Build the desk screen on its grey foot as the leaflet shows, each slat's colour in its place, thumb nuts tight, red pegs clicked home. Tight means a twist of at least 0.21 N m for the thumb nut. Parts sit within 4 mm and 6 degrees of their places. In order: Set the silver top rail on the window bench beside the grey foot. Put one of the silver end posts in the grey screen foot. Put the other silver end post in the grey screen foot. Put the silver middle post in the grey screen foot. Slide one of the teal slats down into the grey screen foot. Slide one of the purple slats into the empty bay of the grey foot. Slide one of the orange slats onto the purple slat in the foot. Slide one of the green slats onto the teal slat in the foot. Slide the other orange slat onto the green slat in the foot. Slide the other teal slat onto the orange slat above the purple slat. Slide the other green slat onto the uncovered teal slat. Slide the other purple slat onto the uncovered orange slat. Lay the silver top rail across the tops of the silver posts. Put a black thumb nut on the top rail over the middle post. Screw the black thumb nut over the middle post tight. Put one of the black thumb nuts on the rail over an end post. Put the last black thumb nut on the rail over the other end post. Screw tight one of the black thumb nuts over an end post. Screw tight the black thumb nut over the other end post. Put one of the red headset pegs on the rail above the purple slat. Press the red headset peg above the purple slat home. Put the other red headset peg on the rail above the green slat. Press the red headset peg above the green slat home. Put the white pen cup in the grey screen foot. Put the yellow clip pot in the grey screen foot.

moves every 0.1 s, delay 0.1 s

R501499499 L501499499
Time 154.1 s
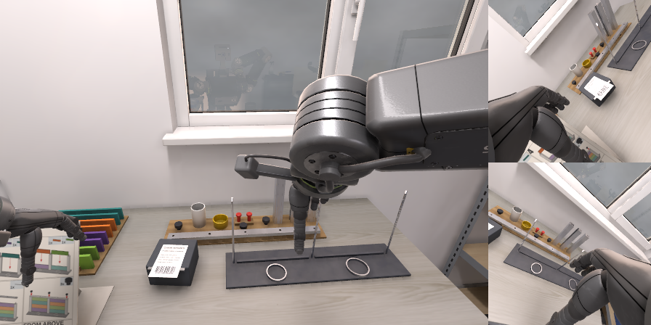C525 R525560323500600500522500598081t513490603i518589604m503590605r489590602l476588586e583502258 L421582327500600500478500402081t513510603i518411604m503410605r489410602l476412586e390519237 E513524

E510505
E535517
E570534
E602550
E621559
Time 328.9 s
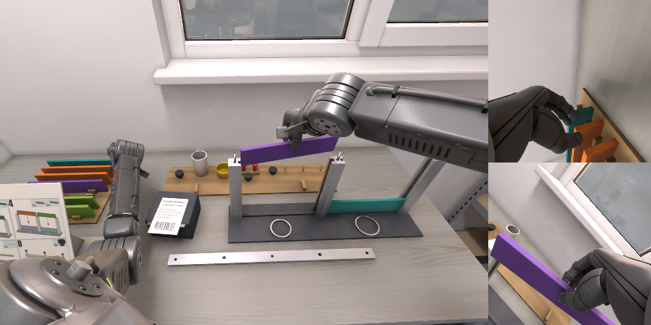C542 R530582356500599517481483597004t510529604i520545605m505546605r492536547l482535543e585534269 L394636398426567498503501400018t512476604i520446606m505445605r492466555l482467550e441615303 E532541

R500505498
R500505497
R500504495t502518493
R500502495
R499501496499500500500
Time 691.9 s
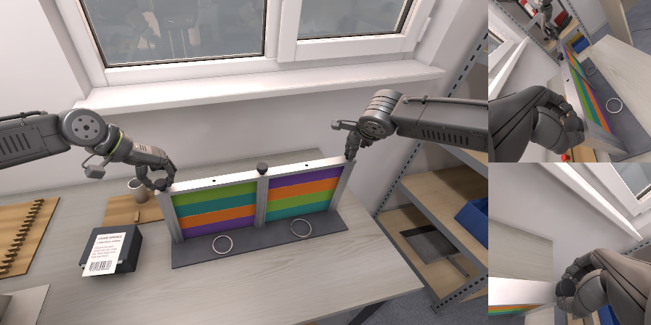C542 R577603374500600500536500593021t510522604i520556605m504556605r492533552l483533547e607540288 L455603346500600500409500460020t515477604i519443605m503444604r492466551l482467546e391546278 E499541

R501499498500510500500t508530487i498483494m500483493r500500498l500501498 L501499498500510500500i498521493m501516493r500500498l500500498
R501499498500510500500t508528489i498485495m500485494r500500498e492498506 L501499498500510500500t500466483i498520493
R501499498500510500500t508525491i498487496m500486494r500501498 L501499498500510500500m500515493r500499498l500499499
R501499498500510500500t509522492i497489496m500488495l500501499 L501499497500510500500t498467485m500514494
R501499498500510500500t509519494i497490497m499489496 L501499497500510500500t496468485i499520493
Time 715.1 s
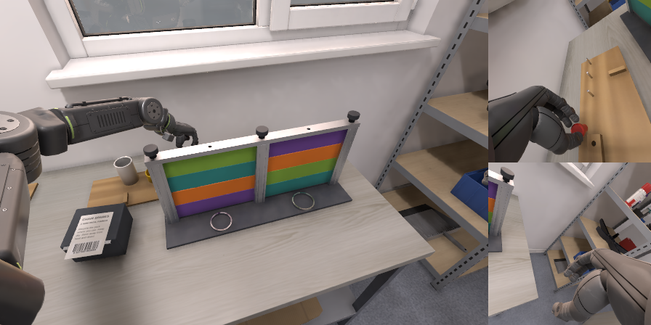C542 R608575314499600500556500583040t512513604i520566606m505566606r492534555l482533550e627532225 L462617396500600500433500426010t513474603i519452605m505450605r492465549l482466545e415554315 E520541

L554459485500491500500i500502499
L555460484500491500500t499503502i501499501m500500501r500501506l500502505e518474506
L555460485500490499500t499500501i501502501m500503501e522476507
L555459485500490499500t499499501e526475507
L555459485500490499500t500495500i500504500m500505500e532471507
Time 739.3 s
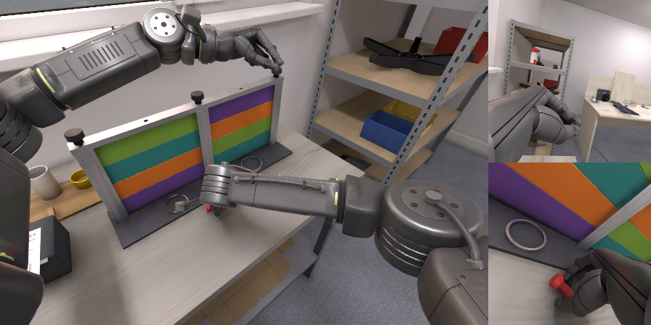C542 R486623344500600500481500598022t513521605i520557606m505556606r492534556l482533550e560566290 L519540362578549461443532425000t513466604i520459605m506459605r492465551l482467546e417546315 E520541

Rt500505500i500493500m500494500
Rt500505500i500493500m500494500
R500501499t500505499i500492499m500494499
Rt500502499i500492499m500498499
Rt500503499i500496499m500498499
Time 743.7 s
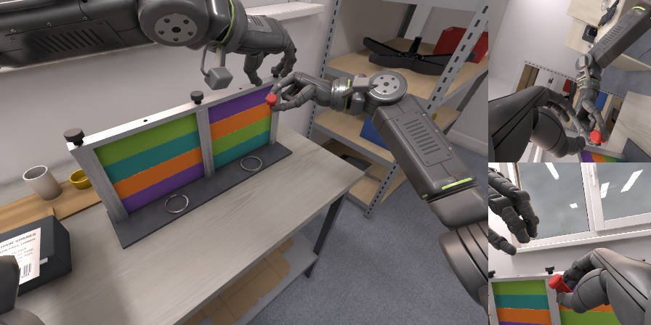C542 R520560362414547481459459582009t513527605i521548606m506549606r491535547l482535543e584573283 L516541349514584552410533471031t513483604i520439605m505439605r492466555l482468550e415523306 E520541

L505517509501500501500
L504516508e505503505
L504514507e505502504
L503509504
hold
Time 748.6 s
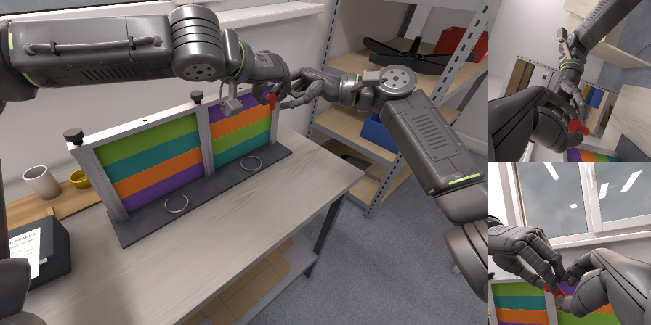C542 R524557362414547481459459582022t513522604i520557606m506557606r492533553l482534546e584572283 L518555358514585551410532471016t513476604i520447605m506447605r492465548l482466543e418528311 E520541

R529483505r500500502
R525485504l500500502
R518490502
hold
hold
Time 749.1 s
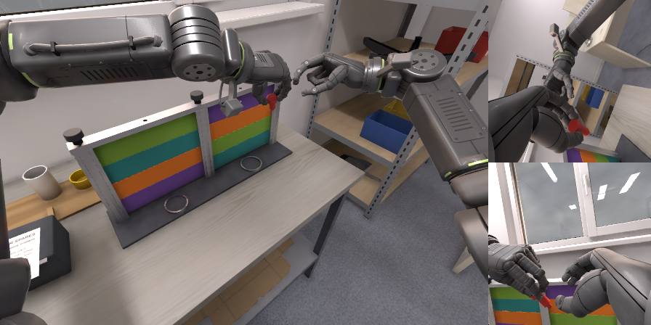C542 R534551365414547481459459582021t513522604i520556605m506557606r492534555l482533550e584565284 L518555358514585551410532471016t513476604i520447605m506447605r492465548l482466543e418528311 E520541

R501499498
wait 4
Lt502491498r500499499l500499499
R500500497
hold
hold
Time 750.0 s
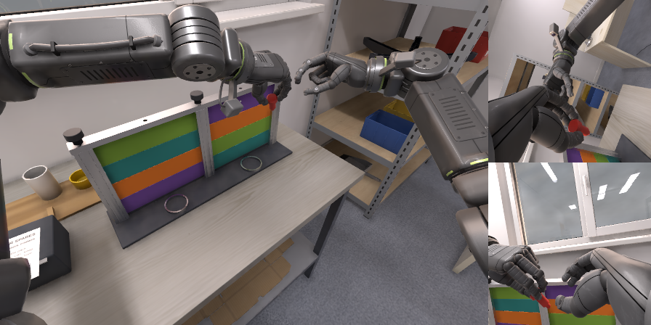C542 R535551365414547481459459582021t513522604i520556605m506557606r492534555l482533550e584564284 L518555358514585551410532471016t514476604i520447605m506447605r492465547l482465543e418528311 E520541

R500499498
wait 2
R506498492500502497500 L498498505498496499500
R512497485499505494500e526503488 L495497513495492499500
R523496474498508489500 L491495524490486499500
R531495465496511485500 L488493531487481499500
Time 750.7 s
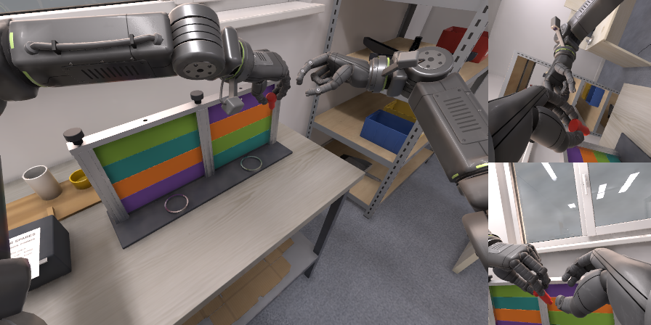C542 R536551363415550483460460583021t513522604i520556605m506557606r492534555l482533550e588565283 L517554359513586550411532467016t514476604i520447605m506447605r492464547l481465543e419527311 E520541

R538494456496513482500 L485492537484477498500
R542493452495515479500 L484491540483475498500t500492498m499505498e523489507
R544493449495516478500 L482491542483474498500
R545493449494517477500 L482491543483473498500
R545493449494517477500 L481492544483473498500
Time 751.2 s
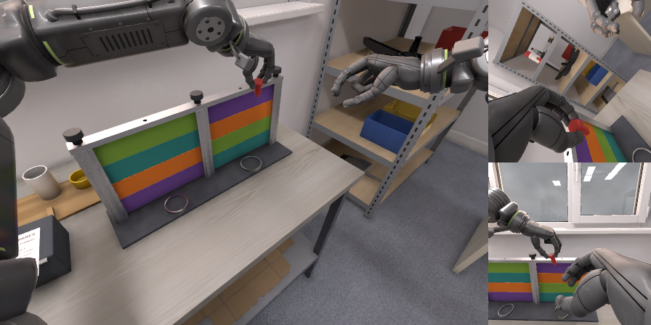C542 R551549347428569494469475591021t513522604i520556605m506557606r492534555l482533550e611562266 L511552374502595531427523435016t514476604i520447605m505448605r492464547l481465543e425524313 E520541

R545493449495517477500 L481493543483474498500
R544493450495516477500e527470452 L482496540484476498500
R544493450494516477500e523461448 L484501535486478499500
R544492450494517477500e518457446 L490507523491485499500
R544493450494517477500e513459445 L494512512
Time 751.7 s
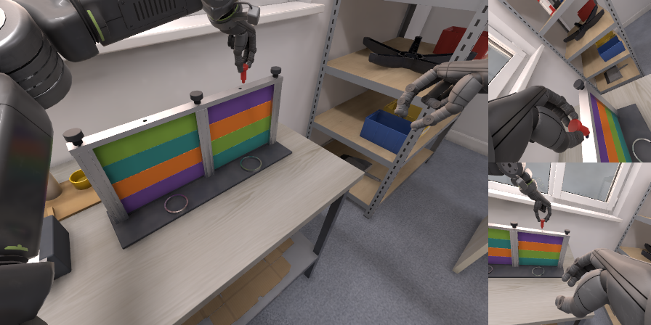C542 R570548327454589503486489598021t513522604i520556605m506557606r492534555l482533550e625551245 L503550391498600506456505410016t514476604i520447605m505448605r492464547l481465543e439523318 E520541

R544493450494517477500e508466448 L497510503
R543493451494516478500e504471452 L498506500t499492498m500504498
R539494455494515479500e500471454
R535495460495514481500e496470456
R527495469496511485500e494473464
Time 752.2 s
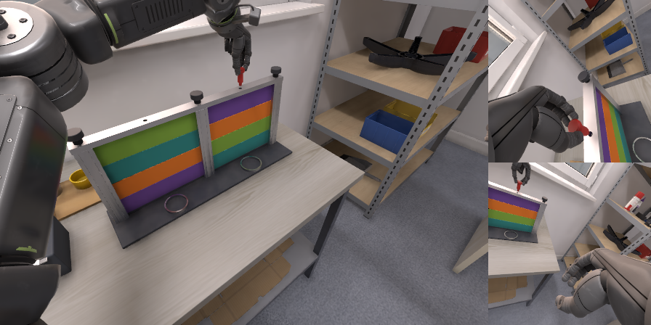C542 R589546307485599503509498600021t513522604i520556605m506557606r492534555l482533550e628536223 L502554395498600502462501407016t513476604i520447605m505448605r492464547l481465543e442524319 E520541

R520496477497508489500e494479473
R511497487e496488486
Re497493494
hold
hold
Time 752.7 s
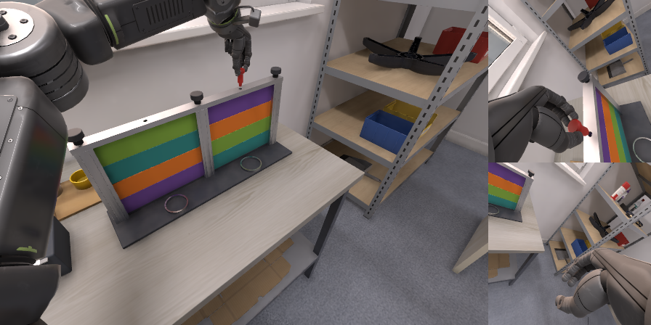C542 R598545298500600500519500598021t513522604i520556605m506557606r492534555l482533550e627529212 L502554395498600502462501407016t513475604i520447605m505448605r492464547l481465543e442525319 E520541

hold
hold
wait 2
R498499500 L498500499
hold
R498499500
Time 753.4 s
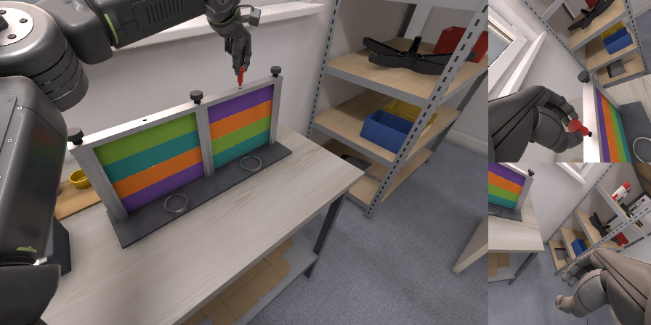C542 R598545298500600500519500598021t513522604i520556605m506557606r492534555l482533550e626528212 L502554395498600502462501407016t513475604i520447605m505448605r492464547l481465543e442525319 E520541

hold
L499499499
hold
hold
L500500499
L500501498
L500502498
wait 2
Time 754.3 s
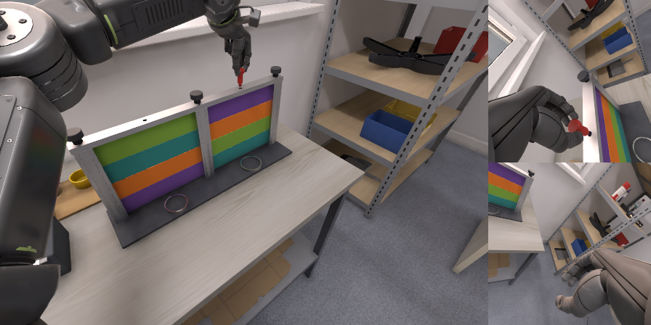C542 R597545298500600500519500598021t513522604i520556605m506557606r492534555l482533550e626528212 L502554394498600502462501407016t513475604i520447605m505448605r492464547l481465543e441525319 E520541

hold
L500501499
L500502499
L500503499
L499503499
hold
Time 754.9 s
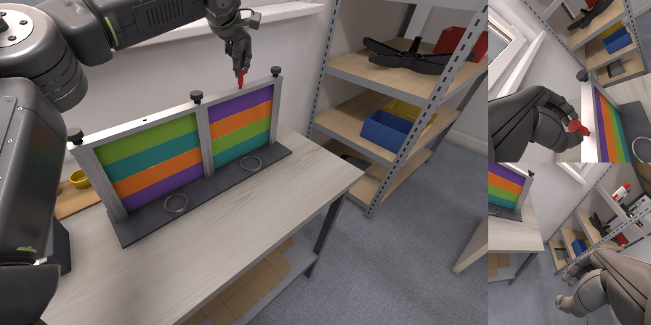C542 R597545298500600500519500598021t513522604i520556605m506557606r492534555l482533550e626528212 L502555394498600502462501407016t513475604i520447605m505448605r492464547l481465543e441525319 E520541

L499502499
hold
hold
hold
Lt501489497i499506498
L499501499t502482494i498509497m500508497r500500501l501501501
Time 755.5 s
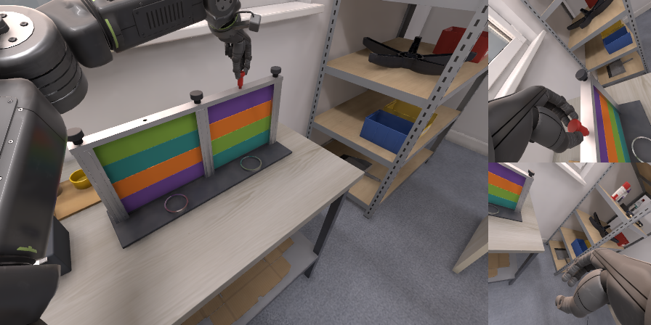C542 R598545298500600500519500598021t513522604i520556605m506557606r492534555l482533550e626528212 L502556395498600502462501407015t513475604i520447605m505448605r492464547l481465543e441525319 E520541

Lt502476491i498512496m500511496
L499503499
L499504499t502476490i498513495m500511495r499499500
L499506499l500499499
L499507500r500499499
L499507500
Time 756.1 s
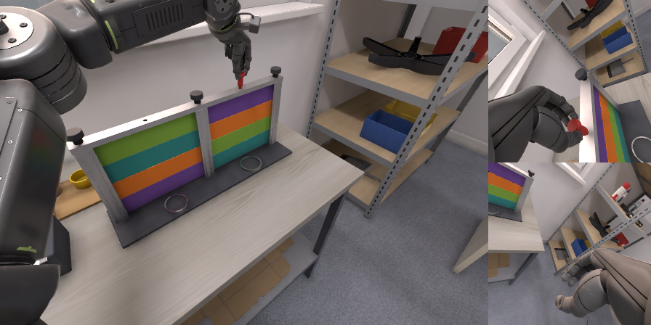C542 R598545298500600500519500598021t513522604i520556605m506557606r492534555l482533550e626528213 L502556395498600503462502407014t513474604i520448605m505448605r491464548l482465543e441526320 E520541

hold
hold
L499502500t502482494i498509497m500508497
L499499500t501494498i499503499m500503499
Lt500501500i500499500m500499500
L499499499t500501500i500499500m500499500
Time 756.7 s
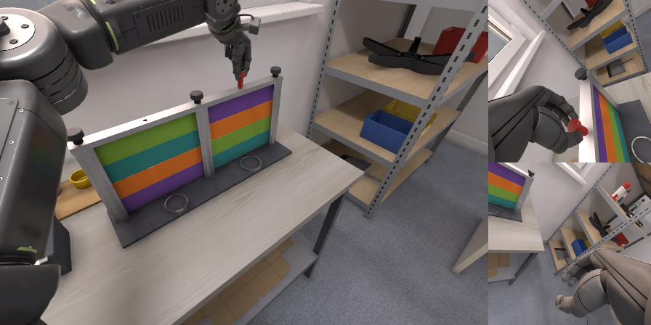C542 R598545298500600500519500598021t513522604i520556605m506557606r492534555l482533550e626528213 L502557395498600503462502407015t513475604i520447605m505448605r492464547l482465542e441526320 E520541

L499495499499500500500t500501500i500498500m500498500
L499491499498500499500t500502500i500498500m500498500
L499488499498500498500t500502500i500497500m500497500e506494499
L499487499t500502500i500498500
L499490499499500499500m500498500r500501503l500501503
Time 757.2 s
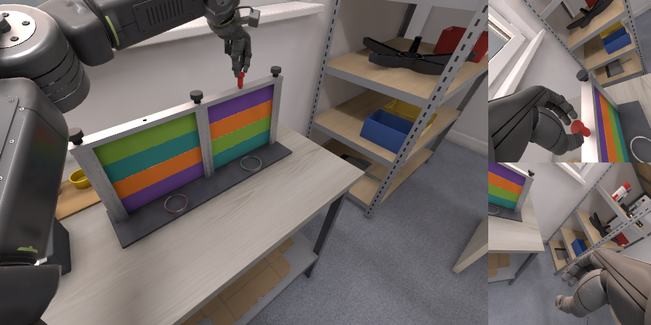C542 R597545298500600500519500598021t513522604i520556605m506557606r492534555l482533550e626528212 L502554394499600500462500407022t513478604i520444605m505445605r492464547l482465542e442525319 E520541

Li500499500m500498500l500501502
Lr500502506l501502505
Lr500500503l500501502
Lr499499503l501502503
Lr500500502l500501502
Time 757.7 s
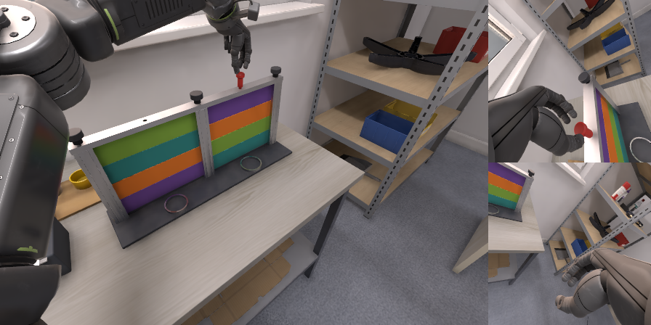C542 R597545298500600500519500598021t513522604i520556605m506557606r492534555l482533550e626528212 L502552395499600500462499407024t513479604i520442605m505442605r492465552l482467547e443524319 E520541

Lt500496500i500504500m500504500r500502503l500500503
L500500498501500499500
Li500504500
Lt500497500i500504500m500504500r500500501
Lt500497500i500504500m500504500
Li500504500m500504500
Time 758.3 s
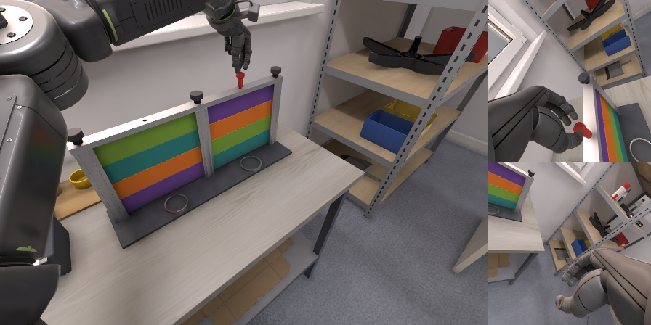C542 R597545298500600500519500598021t513522604i520556605m506557606r492534555l482533550e626528212 L502553394500600500462500407016t513475604i520447605m505447605r492467555l482467550e442524319 E520541

Lt500497500i500505500m500504500
Lt499497500m500503500
L499500499t499497500i500502500
L499503499m500499500
L499505499t501492497i499505498m500504498r500500499
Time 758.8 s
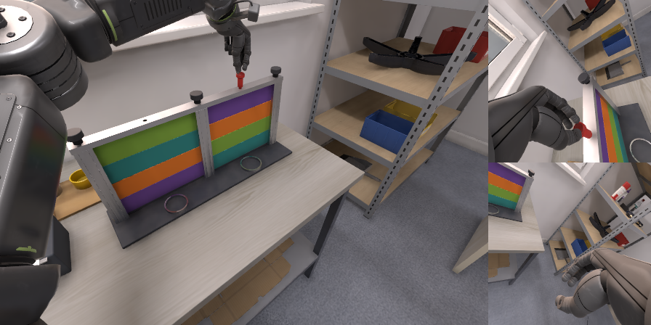C542 R597545298500600500519500598021t513522604i520556605m506557606r492534555l482533550e626528212 L502553394500600500462500407006t513471604i520453605m505452605r492466556l482467550e442524319 E520541

L499507499t500499500i499500500m500501500r499500500
L499507499t501494498i499503499m500503499r500500499
L499509499t502485494i498507497m500506497r500500498l501500498
L498510499t504475487i498512494m499511493
Lt503478489i498510496m499509495r500500497
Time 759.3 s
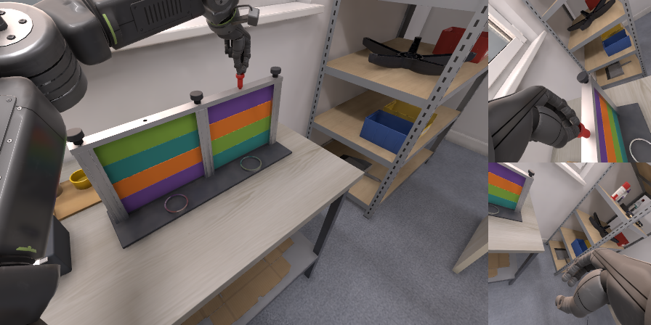C542 R597545298500600500519500598021t513522604i520556605m506557606r492534555l482533550e626528213 L502554395501600501462501407000t513464602i519457603m505456603r492466555l482467549e441525320 E520541

Lt504482490i498507497l500500498
L498507501t503488493i498504498m502505498r500500498
Lt503491496i499502500m502504499r500500498l500500498
Lt503494497i500501500m501503499r500500498l500500498
L498507502t502496499i500500501m500502500r500500498
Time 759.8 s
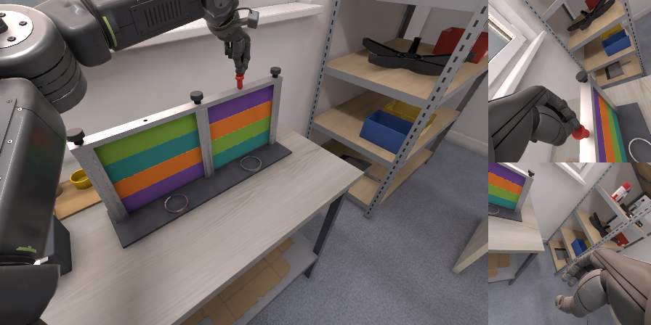C542 R598545298500600500519500598021t513522604i520556605m506557606r492534555l482533550e626528213 L502555395501600501462501407000t512458600i518461602m505458602r492467551l482467546e441525320 E520541

L499508504t502498499i500498501m500501500r500500498l500499498
L499508506t501500501i500497502m500500501r500499498
L499511506t501502501i500496502m500499501l500499498
L498513505r500499499
L497515503t501503501i501496502m501498501r500499499l500499499
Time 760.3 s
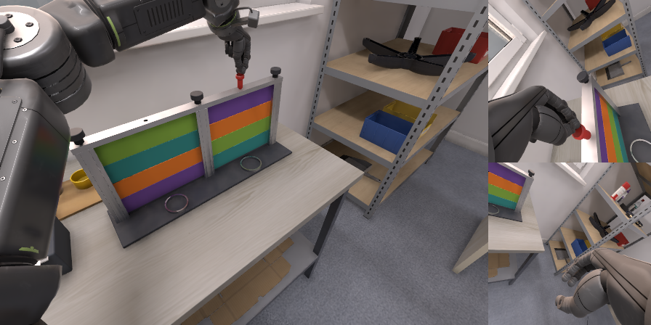C542 R598545298500600500519500598021t513522604i520556605m506557606r492534555l482533550e626528213 L503555396501600501462501407000t512459601i518461602m504458602r492466549l482466544e442526320 E520541

L496517502
Lt502500500i500498501m501500500r499499499
L497512501t502498500i500498501m500501500
L498507500t502497500i500499501r500499499
L499502500t502496499m500502500
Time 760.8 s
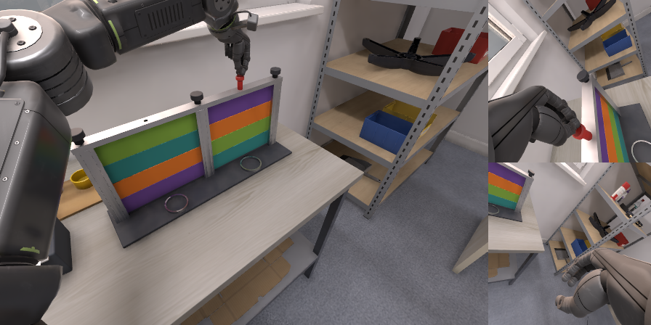C542 R598545298500600500519500598021t513522604i520556605m506557606r492534555l482533550e626528214 L502556397501600501462502407000t512459601i519460602m505457603r491465547l482465543e442527321 E520541

L499501500t502497499
Lt502500500i500498501m500501500
L499501499t501502501i500497502m500499501
Lt501504502i501496502r500500501
Lt501509503i501493502m501496502r500502506l501502504
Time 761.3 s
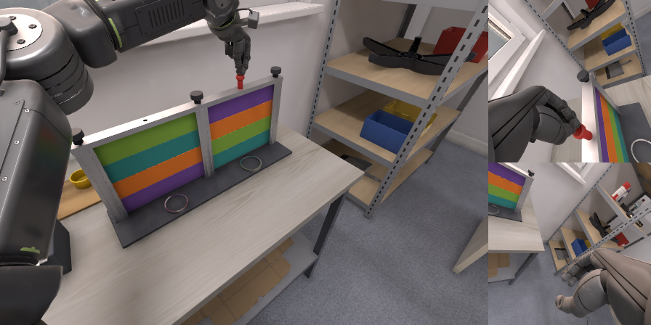C542 R598545298500600500519500598021t513522604i520556605m506557606r492534555l482533550e626528213 L502556396500600500462501407000t512459601i519460603m505457603r492464547l482465543e443526320 E520541

Lt501509503
L499501499t501514503i501489502m501491502
L500498499t501518503i501485502m500486502l500500502
L500497499t500519502i501486501m500485501r500500502l500500501
Lt500518501m500491500l500500501
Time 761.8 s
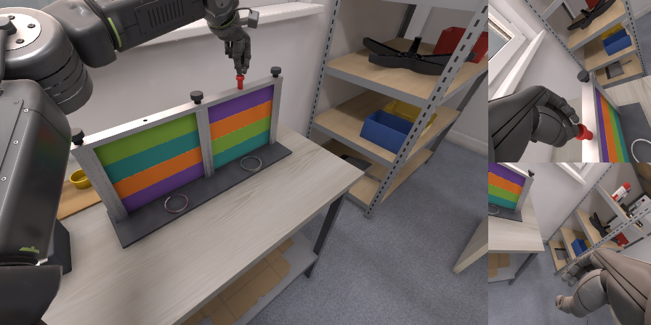C542 R598545298500600500519500598021t513522604i520556605m506557606r492534555l482533550e626528212 L502555396500600501462501407005t513467603i520449605m505449605r492466553l482467547e442526320 E520541

L499498498t500513500i500496500l500500501
Lt500503500m500499500r500500502l500500501
Lt500498500l500500501
Ll500500501
Ll500500501
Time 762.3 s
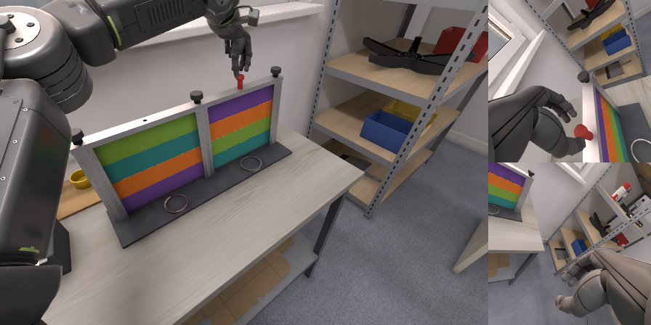C542 R597545298500600500519500598021t513522604i520556605m506557606r492534555l482533550e626528212 L502555396500600500462500407029t513482604i520441605m505441605r492466555l482467549e443526320 E520541

hold
Ll500501501
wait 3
L499501499
L499505498
L498507497
L498508497
L498506498
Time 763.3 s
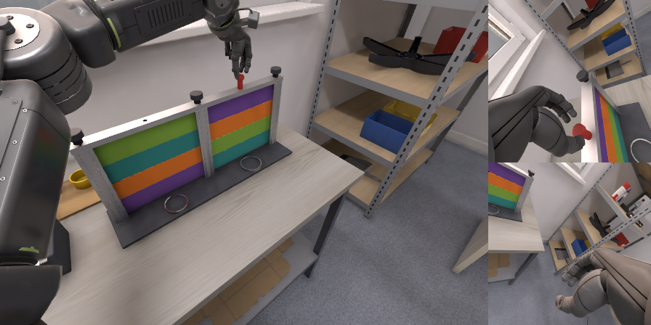C542 R597545298500600500519500598021t513522604i520556605m506557606r492534555l482533550e626528212 L502556395500600500462500407028t513481604i520441605m505441605r492466556l482468550e442526320 E520541

L499503498
hold
hold
hold
Lt500496500i500505500m500505500
L499500499
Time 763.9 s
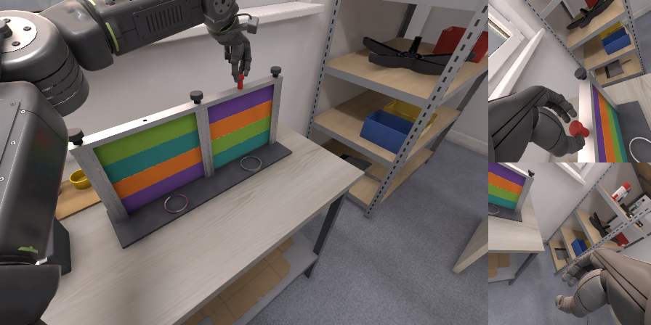C542 R597545298500600500519500598021t513522604i520556605m506557606r492534555l482533550e626528212 L502558395500600500462500407028t513481604i520441605m505441605r492466556l482468550e441527320 E520541

Lt500496500i500505500m500505500
Lt500501500i500505500m500505500
Lt500502500i500505500m500505500
Li500505500m500505500
Li500501500
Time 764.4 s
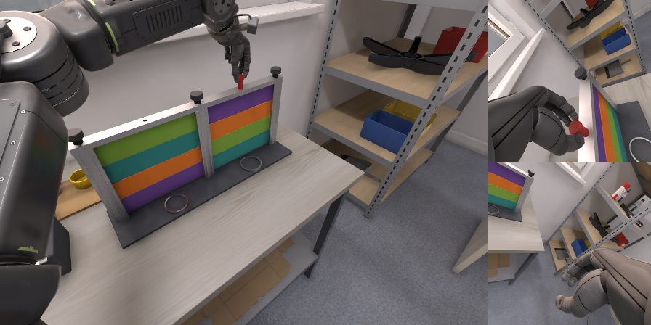C542 R597545298500600500519500598021t513522604i520556605m506557606r492534555l482533550e626528212 L502558395500600500462500407019t513480604i520448606m505448606r492466556l482468550e441527320 E520541

Lt500495499i499502499m500502499r500500499
L499499498t500493499i499503499m500502498r500500497l501499498
L499498498
L499497498t500496500
L499496499m500503499r500500498l500500498
L499496499
